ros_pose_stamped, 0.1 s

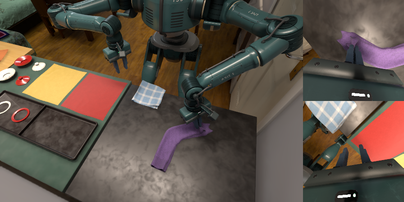R 331 -138 884, 1 0 -100, 87 -50 1, 34. L 457 266 794, 2 26 -97, 72 -68 -17, 3. Base. Camera 833 240 1414, -55 -26 -79, -36 93 -5
right_pose: {position: {x: 0.3311, y: -0.1384, z: 0.8838}, orientation: {x: 0.866, y: 0.500, z: 0.004, w: 0.001}}
right_gripper: {position: 0.0337}
left_pose: {position: {x: 0.4575, y: 0.2659, z: 0.7940}, orientation: {x: -0.914, y: -0.385, z: -0.060, w: 0.117}}
left_gripper: {position: 0.0034}
base: {forward: 0.0000, left: 0.0000, turn_left: 0.000}

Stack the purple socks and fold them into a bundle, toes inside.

right_pose: {position: {x: 0.3312, y: -0.1383, z: 0.8838}, orientation: {x: 0.866, y: 0.500, z: 0.004, w: 0.001}}
left_pose: {position: {x: 0.4546, y: 0.2739, z: 0.7860}, orientation: {x: -0.914, y: -0.385, z: -0.059, w: 0.117}}
left_gripper: {position: 0.0002}
base: {forward: -0.0002, left: 0.0002, turn_left: 0.000}
